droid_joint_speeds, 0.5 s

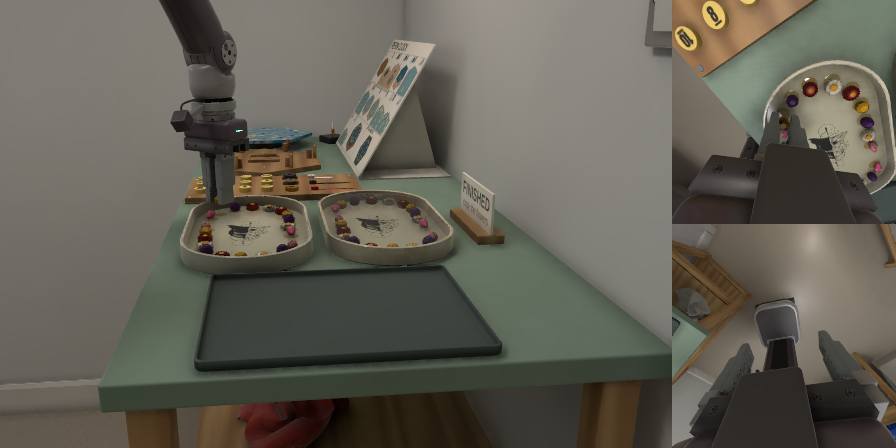R joints -17 15 14 128 0 23 16, 333 -106 234, 0 0 -100, 0 -100 0, 94. L joints 90 55 39 50 0 35 -6, 63 665 40, 0 1 -100, 99 -11 0, 15. Torso joints 814. Base. Camera 708 -193 304, -43 86 -28, 89 45 -1

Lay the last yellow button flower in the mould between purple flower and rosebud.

[0.00, 0.00, 0.00, 0.00, 0.00, 0.00, 0.00, 0.00, 0.00, 0.12, -0.03, -0.07, 0.00, -0.02, 0.00, 0.78, 0.000, 0.000, 0.000, 0.000]
